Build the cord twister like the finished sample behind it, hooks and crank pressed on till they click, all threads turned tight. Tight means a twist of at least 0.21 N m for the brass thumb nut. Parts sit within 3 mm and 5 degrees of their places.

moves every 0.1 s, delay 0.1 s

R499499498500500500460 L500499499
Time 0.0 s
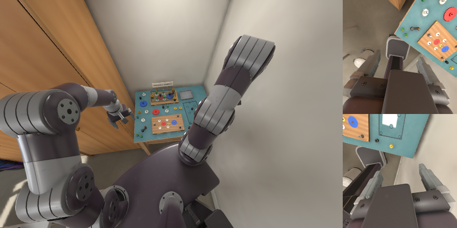C558 R574650355499600500584501554094e548543315 L431654327500600499585501553094e438548278

R491496496500501500460
R479492491500503500460
R465488486500506500482
R454485482500507500500
R448483479501508500500
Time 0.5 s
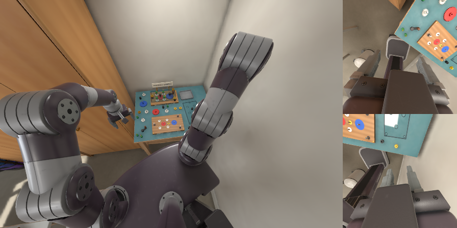C558 R564647351500600500587500549036e542540311 L431654327499600499585501553094e438548278

R447483479500509500500
R447483479500509501500
R446483479500509501500
R448483479500509501500
R450484480500508501500
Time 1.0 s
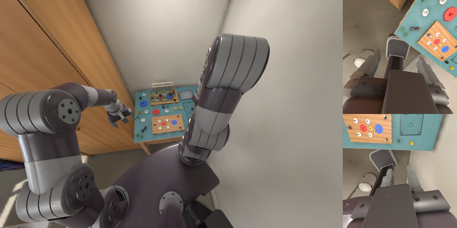C558 R537638341501600501594499535036e528533294 L431654327499600499585501553094e439548278

R458487484500507502500
R470490488499505502500
R483494492
L500500499
R498499498500500501500
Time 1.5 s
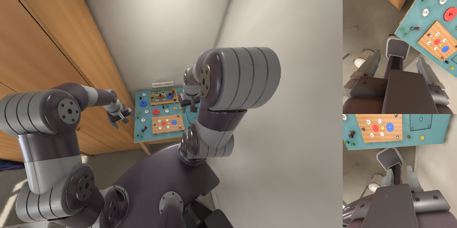C558 R522633335501600500596499526036e525531283 L432654327500600499585501553094e439548278

hold
R499499499
B500497495
B501490484
B502480467
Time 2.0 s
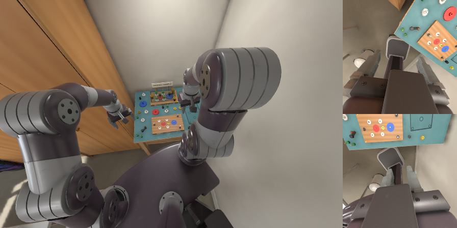C558 R522633335500600500596500526036e525531283 L432654327500600499585500553094e439548278

B503470451
B503463439
B502458432
B502456427
B502457429
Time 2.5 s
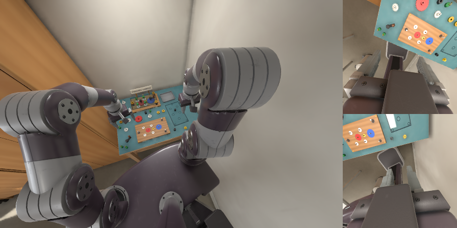C559 R522634335500600500596500526036e522531281 L432654327500600499585501553094e436548275

B502460433
B502465443
B502474456
B502484472
L497499497 B502493489
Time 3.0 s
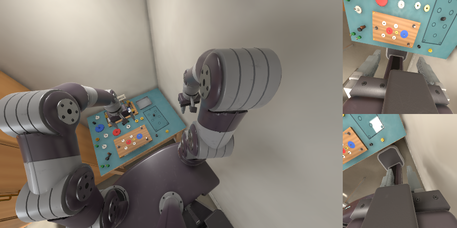C559 R521634335500600500596501526036e522531281 L431654327499600499585501553094e436548276

B507499499
B518501501
B532501500
B544500500
B553500500
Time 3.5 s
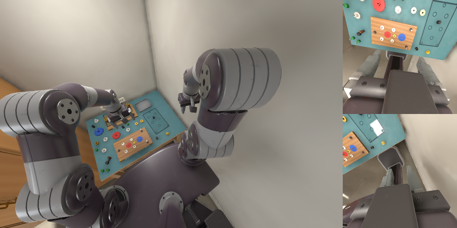C558 R521633336500600501596500526036e525531283 L431653328499600500585501553094e439548279

B559499500
B562500500
B563500500
B561500500
B555500500
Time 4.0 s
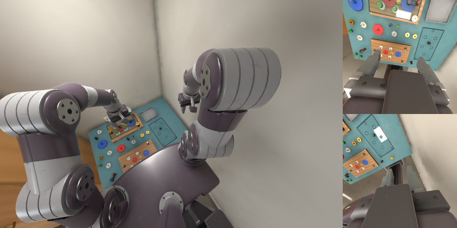C558 R521633335500600500596500526036e526531280 L431654327500600499585501553094e440548275

B547500499
B537500499
B525500500
B512500500
hold
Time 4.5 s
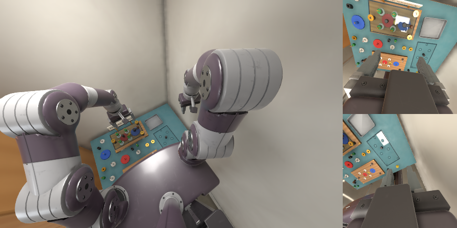C559 R522634334500600500596500526036e526531279 L432654326500600499585501553094e440548275

hold
hold
hold
hold
hold
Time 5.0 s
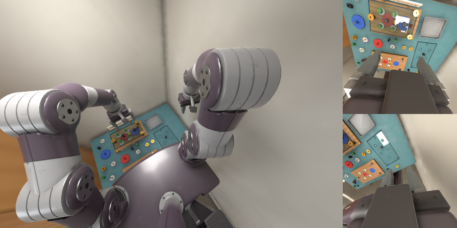C558 R521633335500600500596500526036e524531283 L431653327500600499585501553094e438548278

hold
hold
hold
R500502499 L500502499
R500508499e500509500 L500508499e500509500
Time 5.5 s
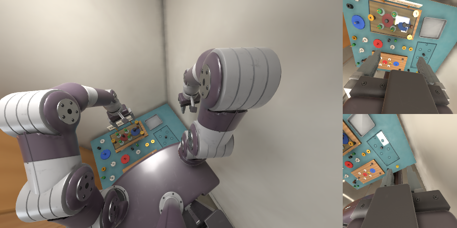C558 R521633335500600500596500526036e524531283 L431654327500600499585501553094e439548278

R500515499e500517499 L500515499e500517499
R500521499e500523500 L500522499e500522500
R500525499e500522504 L500526499e499524503
R500527499e500522504 L500527499e499524503
R499524499e500522502 L499523499e500523501
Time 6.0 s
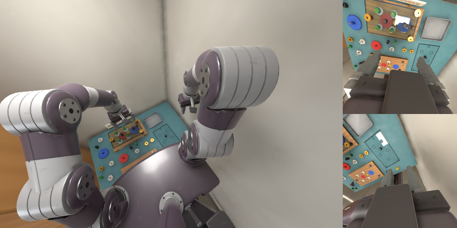C558 R521635335500600500596500526036e524530284 L432655327500600499585501553094e439548279

R499520499e500522499 L499520499e500521499
R500519498e500522498 L500519499e500521499
R500519498e500522499 L500520499e500521499
R500521499e500522500 L500521499e500522500
R500521499e500522500 L500521499e500522500
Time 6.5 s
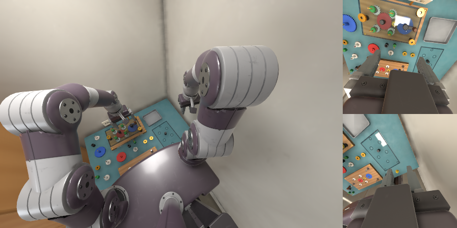C558 R521635335500600500596500526036e524530284 L431655327500600499585501553094e439548279

R500522499e500522500 L500522499e500522500
R500521499e500522500 L500521499e500522500
R500519499e500522498 L500519498e500521499
R500513499e500521494 L500514499e501518496
R500506499e500513495 L500506499e500511497
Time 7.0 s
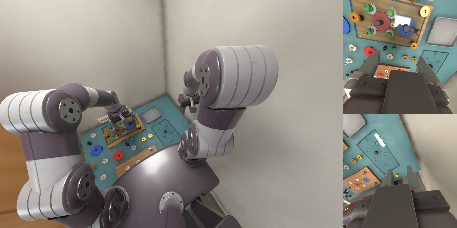C558 R521635335500600500596500526036e525530284 L431655327500600499585501553094e439548279

hold
hold
hold
hold
L488503498500500500460
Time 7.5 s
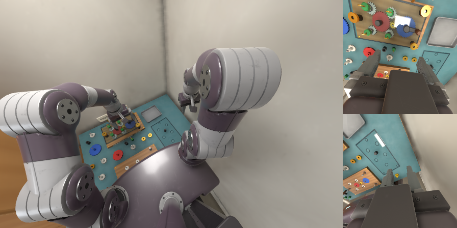C558 R521633335500600500596500526036e525531282 L431653327500600499585501553094e439548278

L475506497500500500460
L462510496500500500460
L454512495500500500480
L449513494
L448514494
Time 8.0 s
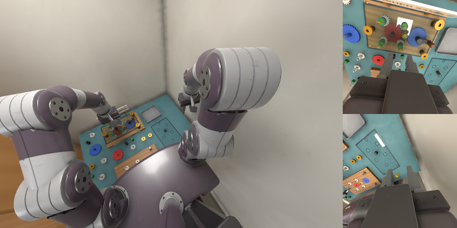C558 R521633335500600500596500526036e525531282 L415658326500600499585500553033e431551279

L447514494501500501500
L448514495
L449515495
L449517495
L450519495
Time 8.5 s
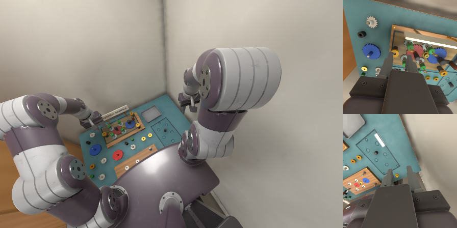C558 R521633335500600500596500526036e525531282 L389666323501600500585500553033e416558282

L451522495
L456522495
L461520495
L470514496
L480509498
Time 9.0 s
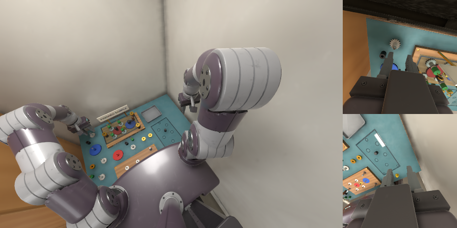C558 R522633335500600500596500526036e525531282 L366676321501600499585500553033e401571283

L490504499
hold
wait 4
L501499499
hold
hold
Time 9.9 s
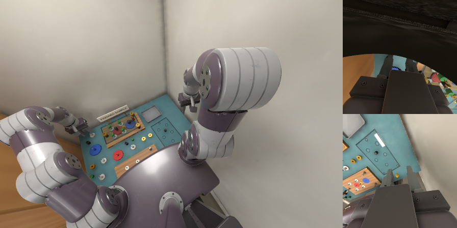C558 R522633335500600500596500526036e525531282 L362678321500600500585500553033e398575283

hold
L501511500
L501522501
L501525501
L501519501
L501510499
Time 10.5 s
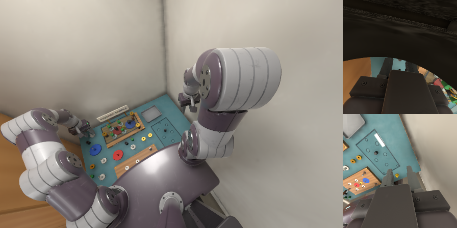C558 R521633335500600500596500526036e525531282 L363685321500600499585500553033e397580285

L501503499
hold
hold
L500499499500500500466
hold
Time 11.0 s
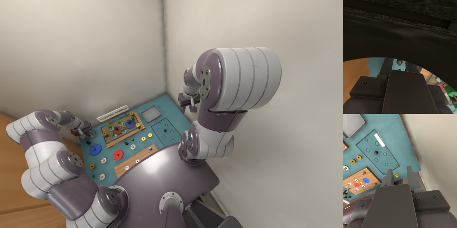C558 R522633335500600500596500526036e525531282 L363688321500600500585500553033e396582285

hold
hold
L501497500
L501487500
L503475499
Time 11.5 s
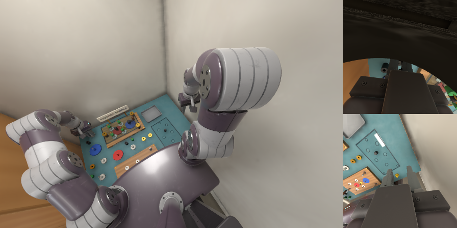C558 R522633335500600500596500526036e525531282 L363688321500600500585500553013e396582285

L509466497
L518464494
L530469492
L540474489500499500500
L546478487
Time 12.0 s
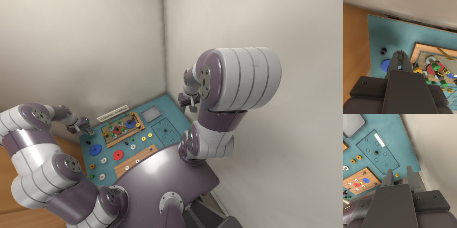C558 R522633335500600500596500526036e525531282 L371672319499600500585501553013e403568281

L549480486
L550482486
L550484486
L548488487
L544493487
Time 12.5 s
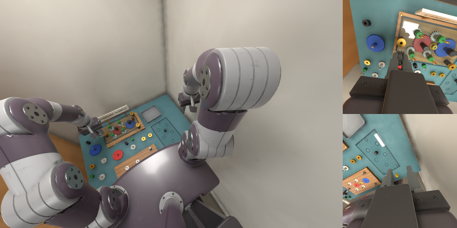C558 R521633335500600500596500526036e525531283 L396663313499600501584501554013e418553275

L534496490
L524498493
L512500496
hold
hold
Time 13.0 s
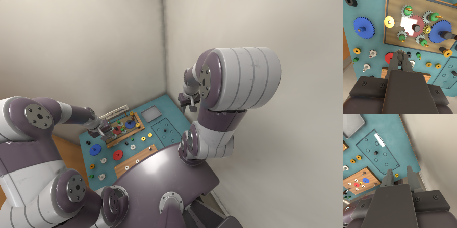C558 R521633335500600500596500526036e525531283 L409662309499600500584501554013e426548272

hold
hold
B499500500
B492500500
B479500500
B464500501
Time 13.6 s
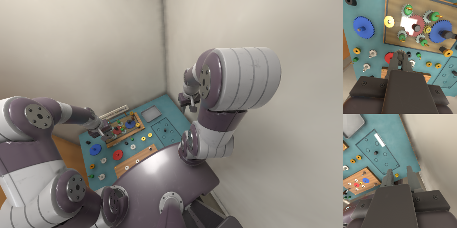C559 R522633335500600500596500526036e525531282 L409662309500600500584500554013e427548271

B451500501
B443500501
B438500501
L499500502 B437500501
B444500501
